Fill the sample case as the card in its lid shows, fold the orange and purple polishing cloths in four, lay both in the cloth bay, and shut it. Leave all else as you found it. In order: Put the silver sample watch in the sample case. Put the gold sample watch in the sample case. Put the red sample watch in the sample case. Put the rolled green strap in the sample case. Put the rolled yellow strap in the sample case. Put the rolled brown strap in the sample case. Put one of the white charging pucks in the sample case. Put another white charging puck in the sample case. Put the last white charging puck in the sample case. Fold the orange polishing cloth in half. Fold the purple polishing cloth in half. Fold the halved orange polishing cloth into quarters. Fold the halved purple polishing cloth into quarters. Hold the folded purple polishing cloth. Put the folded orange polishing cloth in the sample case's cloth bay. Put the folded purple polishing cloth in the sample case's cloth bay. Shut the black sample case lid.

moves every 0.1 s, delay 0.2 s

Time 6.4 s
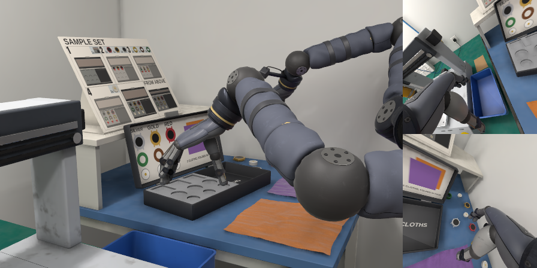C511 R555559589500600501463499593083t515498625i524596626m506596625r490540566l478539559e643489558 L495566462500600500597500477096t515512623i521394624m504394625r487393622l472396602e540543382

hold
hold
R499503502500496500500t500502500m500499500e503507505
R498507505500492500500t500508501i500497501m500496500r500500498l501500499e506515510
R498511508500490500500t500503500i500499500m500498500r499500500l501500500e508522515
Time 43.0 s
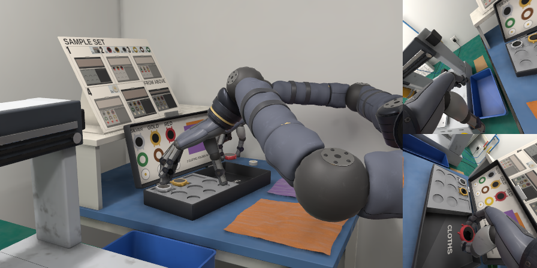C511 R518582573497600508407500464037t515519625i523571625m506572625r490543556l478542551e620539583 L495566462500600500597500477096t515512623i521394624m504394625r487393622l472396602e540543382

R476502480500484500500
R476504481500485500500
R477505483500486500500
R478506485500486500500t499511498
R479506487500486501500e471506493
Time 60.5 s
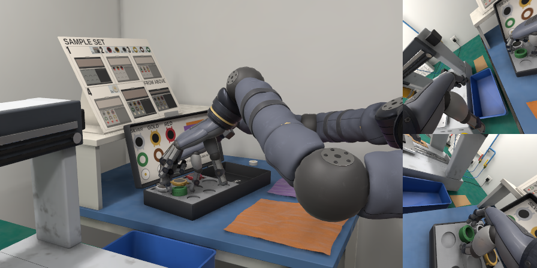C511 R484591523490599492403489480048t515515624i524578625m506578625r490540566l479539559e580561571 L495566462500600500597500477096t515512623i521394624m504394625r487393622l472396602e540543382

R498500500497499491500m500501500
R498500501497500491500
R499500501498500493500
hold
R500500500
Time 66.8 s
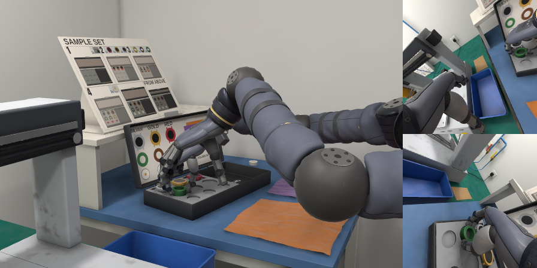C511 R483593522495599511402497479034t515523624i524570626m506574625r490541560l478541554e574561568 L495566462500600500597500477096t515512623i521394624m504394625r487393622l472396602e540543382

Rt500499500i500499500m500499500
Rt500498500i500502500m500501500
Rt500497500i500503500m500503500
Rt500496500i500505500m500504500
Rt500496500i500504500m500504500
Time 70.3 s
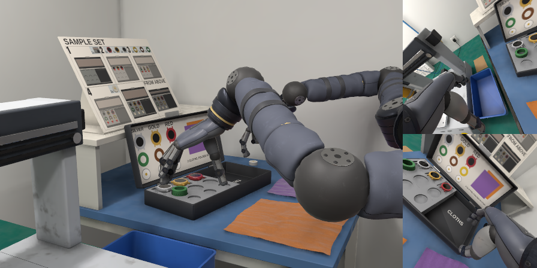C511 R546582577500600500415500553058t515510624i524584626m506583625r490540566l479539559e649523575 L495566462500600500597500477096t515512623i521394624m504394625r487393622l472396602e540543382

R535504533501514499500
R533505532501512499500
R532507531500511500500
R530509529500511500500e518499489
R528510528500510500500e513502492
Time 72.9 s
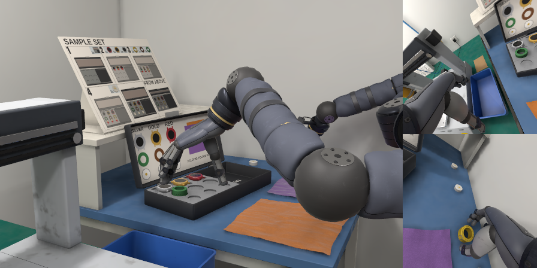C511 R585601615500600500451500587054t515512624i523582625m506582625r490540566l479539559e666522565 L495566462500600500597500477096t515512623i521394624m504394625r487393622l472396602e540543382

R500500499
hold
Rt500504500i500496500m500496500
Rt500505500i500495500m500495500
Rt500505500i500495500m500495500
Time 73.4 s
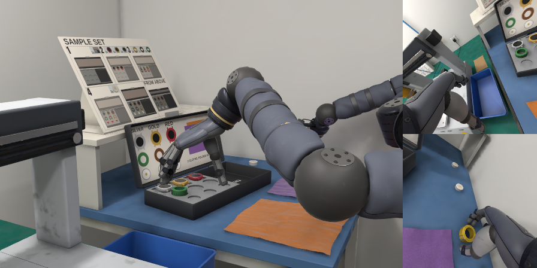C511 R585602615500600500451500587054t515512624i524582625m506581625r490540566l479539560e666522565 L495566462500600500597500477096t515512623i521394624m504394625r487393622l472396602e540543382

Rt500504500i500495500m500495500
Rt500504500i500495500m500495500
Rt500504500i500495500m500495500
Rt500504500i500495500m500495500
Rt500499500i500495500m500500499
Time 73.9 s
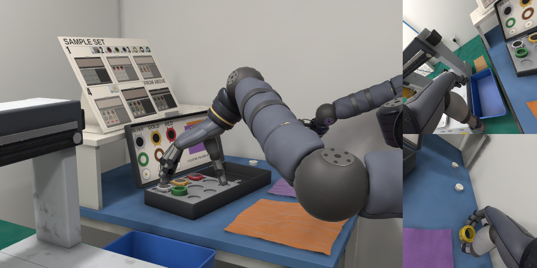C511 R585602615500600500451500587039t515519624i524573625m506573626r490540566l479539560e666522565 L495566462500600500597500477096t515512623i521394624m504394625r487393622l472396602e540543382

Ri500495500
Rt500505499i500499500m500497499l500500499
Rt501511498i499499499m500494499r500500498l500500497
Rt500507499i500501499m500497500r500500497
Rt500506499i500499499m500497499l501500497
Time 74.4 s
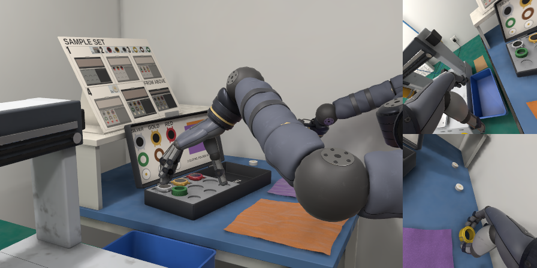C511 R585602615500600500451500587036t515519624i524569626m506572625r490540566l479539559e666522565 L495566462500600500597500477096t515512623i521394624m504394625r487393622l472396602e540543382

Ri500498500r500500497
Rm500496499r500500497l500501498
Rt500506499l500501498
Rr499501498l500501498
R500498500t500507499m500496499l500501498
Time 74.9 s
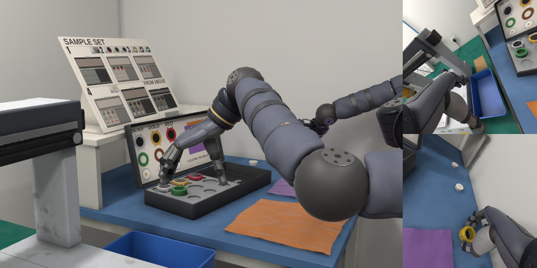C511 R585602615500600500451500587035t515521624i524569625m506571625r491540561l479540555e666522565 L495566462500600500597500477096t515512623i521394624m504394625r487393622l472396602e540543382

R500489499i499498499m500495499r500501498
R499479498i499497499
R497476496500497500500r500501498l500500499
R493479494500494500500
R488482489500490500500t501507499
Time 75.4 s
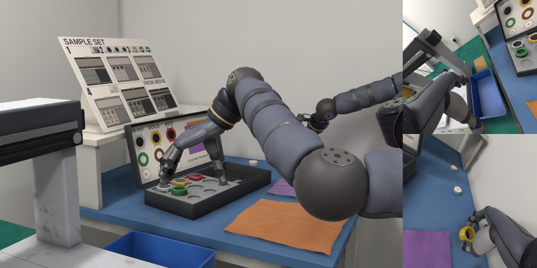C511 R584595614500600500450500587034t515521624i523569625m506571625r490541558l478541553e667519563 L495566462500600500597500477096t515512623i521394624m504394625r487393622l472396602e540543382

R483484484500488500500r500501499e501499499
R477485478500486500500t501508499
R471485473500486500500
R465487468500485500500t500508499m500495499l500501499
R462490465500484500500
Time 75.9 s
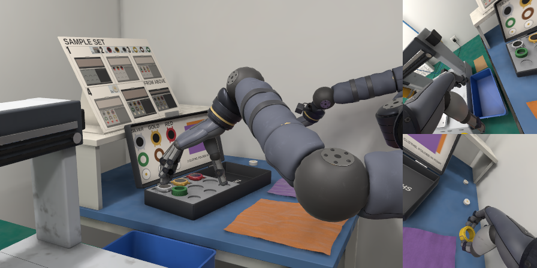C511 R574586604500600500432500574033t516521624i523569625m506571625r490543557l478541552e665518564 L495566462500600500597500477096t515512623i521394624m504394625r487393622l472396602e540543382

R462493465499484500500
R462495467499484500500
R463498469500484500500
R463500471500484501500
R463500472500484501500e471517517
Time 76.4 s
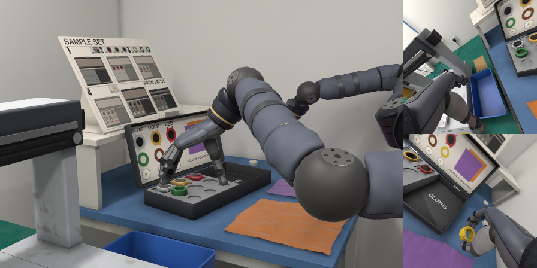C511 R554583587501600500414501551033t515521624i523569625m506571625r490543556l478542551e654520572 L495566462500600500597500477096t515512623i521394624m504394625r487393622l472396602e540543382

R463499472500484500500e468517516
R462499472500484500500e465518515
R463500472500484500500
R464500473500484501500
R465500474500485501500
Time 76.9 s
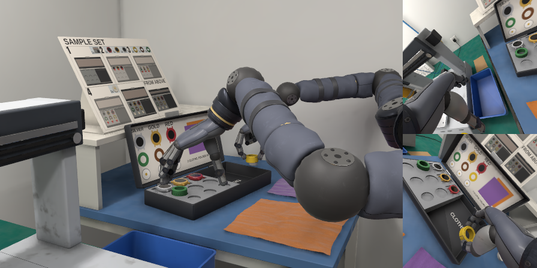C511 R533583572501600500403500523033t515521624i523569625m506571625r490543556l478542551e636529580 L495566462500600500597500477096t515512623i521394624m504394625r487393622l472396602e540543382

R467500474499486501500
R468500474500487500500
R470503475500488500500
R471506476500489500500
R474508478500491501500
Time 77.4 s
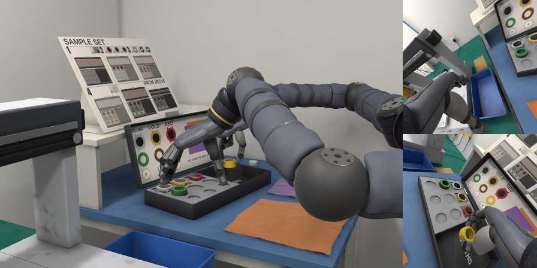C511 R516583558500600500400500497033t515521624i523569625m506571625r490543556l478542551e616540583 L495566462500600500597500477096t515512623i521394624m504394625r487393622l472396602e540543382

R478510481500492501500
R483513485500494500500t499507499i500498500m500494498r500501499
R488514489500497500500
R493510494
hold
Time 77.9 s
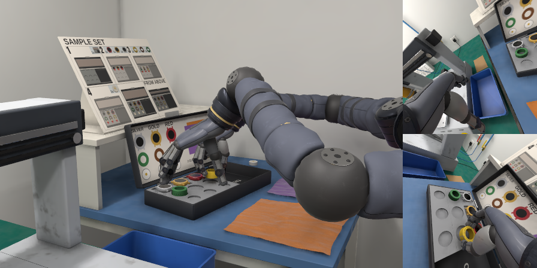C511 R505589549500600500401500485033t515521624i524569625m507570625r490543556l478542551e603548581 L495566462500600500597500477096t515512623i521394624m504394625r487393622l472396602e540543382

hold
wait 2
R501500500
hold
Rt501508499
R501501500
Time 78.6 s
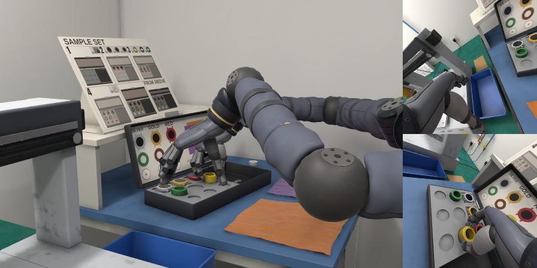C511 R504591549500600500401500485033t514521624i524569625m507570625r490544556l478542551e603548581 L495566462500600500597500477096t515512623i521394624m504394625r487393622l472396602e540543382

R501502500
R500502500
R500502499
hold
hold
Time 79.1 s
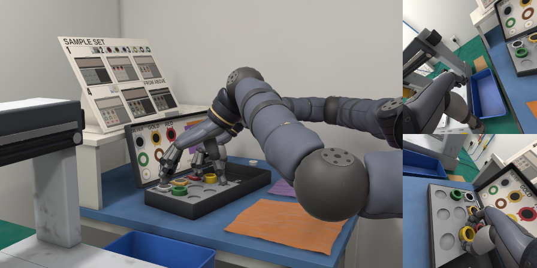C511 R504591549500600500401500485033t515521624i524569625m507570625r490544556l478542551e603548581 L495566462500600500597500477096t515512623i521394624m504394625r487393622l472396602e540543382

R500500500
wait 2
Rt501506499i500499500m499496499r499499500
R500500500t501505499r500499501l501499501
Rt500504499m500497499r500499502l501499502
Rt499503500i500499500r500499503
Rl501499502
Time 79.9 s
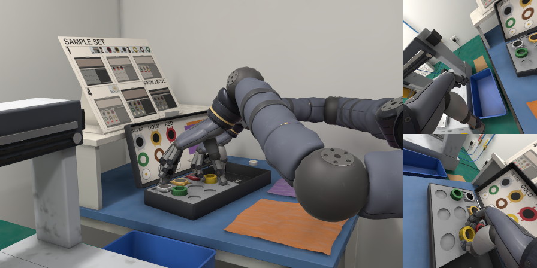C511 R504592549500600500401500485034t516521624i524569625m506571625r490543556l478541552e603548581 L495566462500600500597500477096t515512623i521394624m504394625r487393622l472396602e540543382

Ri500501500r500499502
Rt500503499m500498499r500500502l500499502
Rr500500502
Rt500502500i500499500m500498500r500500501
Rt500501500i500499500m500499500r500500499l500500499
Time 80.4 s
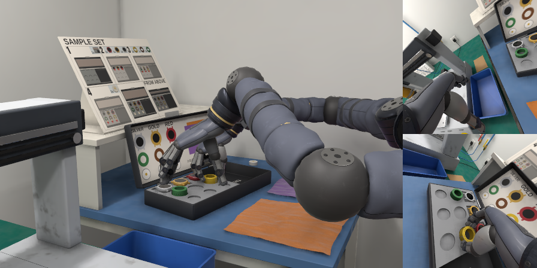C511 R504592549500600500401500485035t515520624i524570625m506571625r490541560l479540555e603548581 L495566462500600500597500477096t515512623i521394624m504394625r487393622l472396602e540543382

Rt500499500i500501500m500501500
Rt500498500i500503500m500502500
Rt500497500i500504500m500503500
Rt500496500i500505500m500504500
Ri500506500m500504500r500500502l501500502
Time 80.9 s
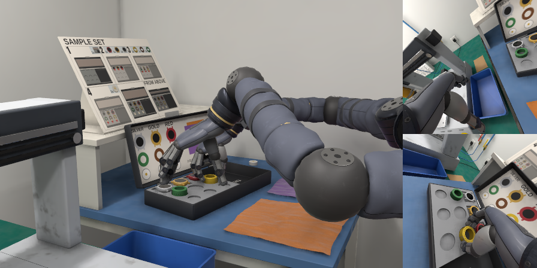C511 R504592549500600500401500485039t515518625i524571625m506573625r490541560l478540554e603548581 L495566462500600500597500477096t515512623i521394624m504394625r487393622l472396602e540543382

Rt500499500i500504500r500498503l501499503
Rr500498503
Rr500499503l500500502
Rl500500502
Rr500500502
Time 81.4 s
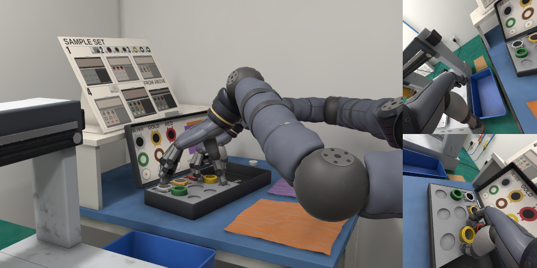C511 R504592549500600500401500485047t515515625i524578625m506577625r490540564l479539558e603548581 L495566462500600500597500477096t515512623i521394624m504394625r487393622l472396602e540543382

Rl500500502
Rr500501501
Rr500501501
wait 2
R500498500 L500498500
R500493500e500493500 L500493500e500493500
R500486500e500484500 L500485500e500486500
R501479499e500478500 L501478500e500479500
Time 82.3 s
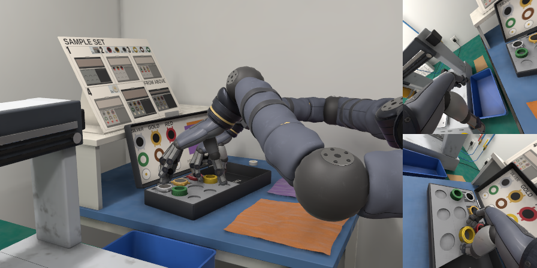C511 R504591549500600500401500485047t515515625i524578625m506577625r490540566l478539560e603547581 L495565462500600500597500477096t515512623i521394624m504394625r487393622l472396602e540542382

R501474499e500477500 L501474499e500476500
R500471500e499477500 L500472499e500474500
R500474500e499478500 L500475500e500476500
R500480500e500480500 L500480500e500480500
R500482500e500481500 L500482500e500482500
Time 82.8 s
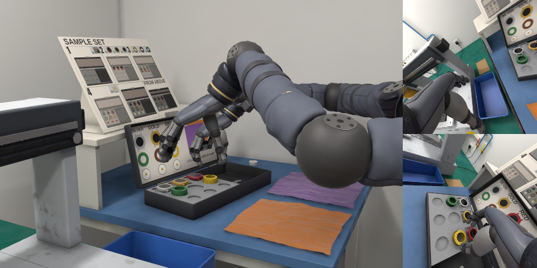C511 R504577549500600500401500485047t515515625i524578625m506577625r490540566l478539560e603535581 L495552462500600500597500477096t515512623i521394624m504394625r487393622l472396602e540529382

R500481500e500481500 L500481500e500481500
R500482500e500481500 L500481500e500481500
R501481500e500481500 L500480500e500481500
R501482500e500481500 L500482500e500482500
R500482500e500481500 L500483500e500482499
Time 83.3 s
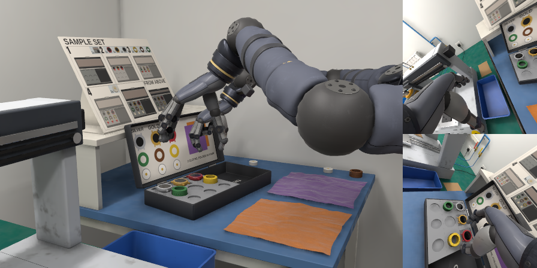C511 R504567549500600500401500485047t515515625i524578625m506577625r490540566l478539560e603525581 L495541462500600500597500477096t515512623i521394624m504394625r487393622l472396602e540519383

R500486500e500481500 L500487500e500484499
R500492500e501488500 L500493499e499491499
hold
hold
hold
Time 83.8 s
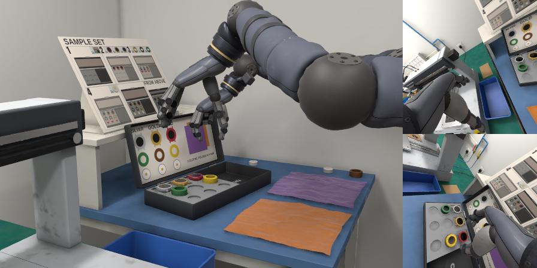C511 R505562549500600500401500485047t515515625i524578625m506577625r490540566l478539560e603518581 L495536462500600500597500477096t515512623i521394624m504394625r487393622l472396602e540513382

R500499499
Rm500501500 L501499500
R504500502500503500500
R510501506500507500500i500501500m500501500
R514502510500510500500
R516502511500511500500t500499500i500501500m500501500
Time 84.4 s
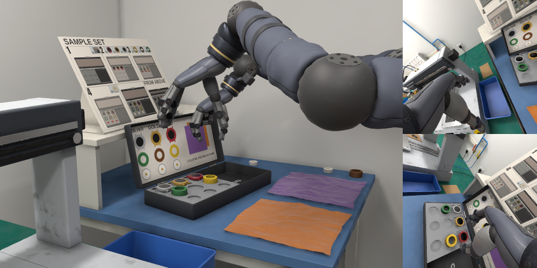C511 R505562549500600500401500488048t515515625i524578625m506578625r490540566l478539560e605517582 L495536462500600500597500477096t515512623i521394624m504394625r487393622l472396602e540513382

R518502511500512500500i500501500
R520503511500513500500i500502500m500501500
R521503512500514500500t500499500i500501500
R523504513500515500500t500498500i500501500m500501500
R525504514500516499500m500501500
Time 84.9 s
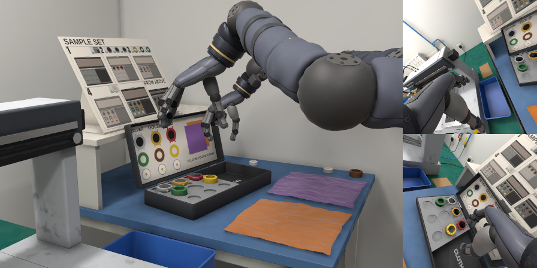C511 R515564555500600500400500510050t515515625i524580625m507579625r490540566l478539560e615511583 L495536462500600500597500477096t515512623i521394624m504394625r487393622l472396602e540513382

R527504514500516499500i500502500m500502500
R529505514500517500500
R530506514500517500500t500498500m500502500
R531505515500518500500
R533506515500518499500i500501500
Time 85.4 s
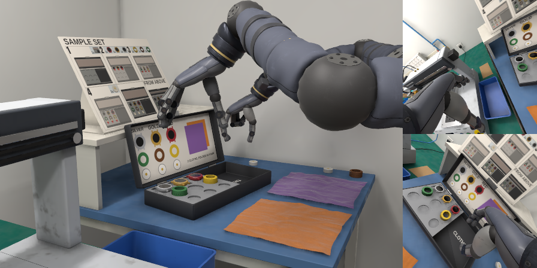C511 R529566563499600500408500539053t515513625i524581625m507581625r490540566l478539560e628502582 L495536462500600500597500477096t515512623i521394624m504394625r487393622l472396602e540513382

R535507515500518499500m500501500
R536507516500519500500t500499500i500502500m500502500e524488493
R537507516500519500500m500501500
R537507515500519500500
R539508515500519499500
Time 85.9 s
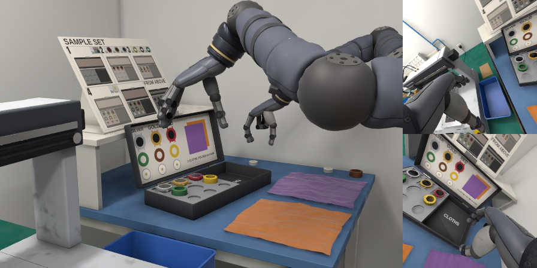C511 R547570571499600500426500568057t515511625i524583625m507583625r490540566l478539560e640494578 L495536462500600500597500477096t515512623i521394624m504394625r487393622l472396602e540513382

R540508516500518499500
R543507516500517499500
R545507514500516499500
R547508514501516498500
R548508514501517498500e524491484
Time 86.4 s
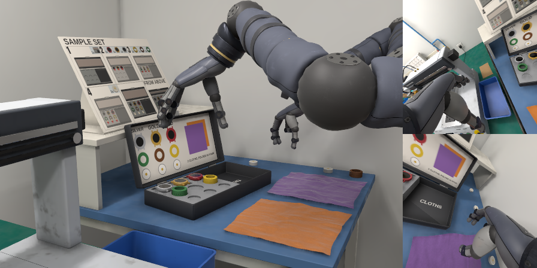C511 R569574579500600500453500588058t515511625i524583625m507584625r490540566l478539560e653486571 L495536462500600500597500477096t515512623i521394624m504394625r487393622l472396602e540513382

R548509514500516499500e525493482
R547509513500515499500e523493481
R546510512500515499500
R544510512500515499500
R542510512500515499500
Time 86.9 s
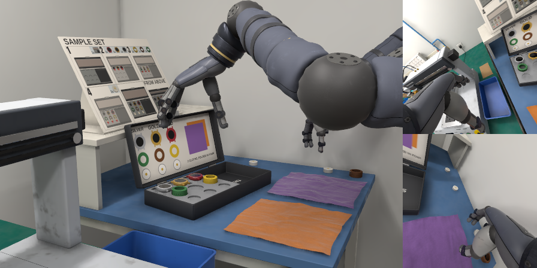C511 R595578586502600500480500598058t515511625i524583625m507584625r490540566l478539560e665482561 L495536462500600500597500477096t515512623i521394624m504394625r487393622l472396602e540513382

R539511511500514499500
R536511511500513499500
R533512511500512499500e499493497
R530513510500510499500e488487503
R526514510501508499500e483487507
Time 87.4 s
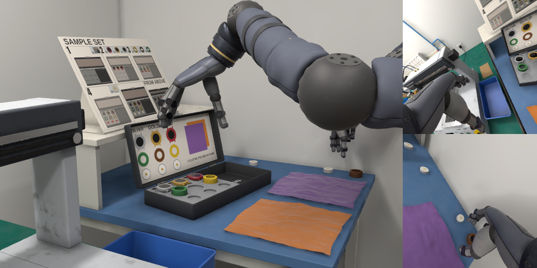C511 R616584592502600499506500600058t515511625i524583625m507584625r490540566l478539560e671480556 L495536462500600500597500477096t515512623i521394624m504394625r487393622l472396602e540513382

R522516509500506499500e485494509
R519517507500505500500e492502507
R513511505
R506504502
hold
